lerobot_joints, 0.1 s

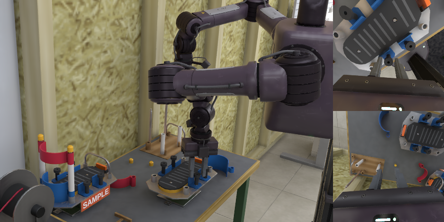R joints 119 56 -122 108 -77 13 140, 467 -270 279, 0 0 -100, 0 100 0, 31. L joints 82 3 -110 100 -72 -12 127, 335 -34 109, 0 0 -100, -86 -51 0, 31. Torso joints 779. Base. Camera 114 1161 760, 26 -90 -34, -96 -29 5
{"right_j1.pos": 119.0, "right_j2.pos": 55.7, "right_j3.pos": -122.1, "right_j4.pos": 108.5, "right_j5.pos": -77.0, "right_j6.pos": 12.5, "right_j7.pos": 139.7, "right_grip.pos": 29, "left_j1.pos": 81.6, "left_j2.pos": 3.3, "left_j3.pos": -109.5, "left_j4.pos": 99.8, "left_j5.pos": -72.1, "left_j6.pos": -12.1, "left_j7.pos": 126.9, "left_grip.pos": 28, "t1.pos": 778.9, "forward.pos": 0.0, "left.pos": 0.0, "turn_left.pos": 0.0}

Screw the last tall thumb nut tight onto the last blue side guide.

{"right_j1.pos": 119.0, "right_j2.pos": 55.7, "right_j3.pos": -122.0, "right_j4.pos": 108.5, "right_j5.pos": -77.0, "right_j6.pos": 12.5, "right_j7.pos": 139.8, "right_grip.pos": 29, "left_j1.pos": 78.8, "left_j2.pos": 4.4, "left_j3.pos": -106.7, "left_j4.pos": 99.4, "left_j5.pos": -74.8, "left_j6.pos": -14.4, "left_j7.pos": 154.6, "left_grip.pos": 28, "t1.pos": 778.8, "forward.pos": 0.2, "left.pos": 0.0, "turn_left.pos": 0.0}
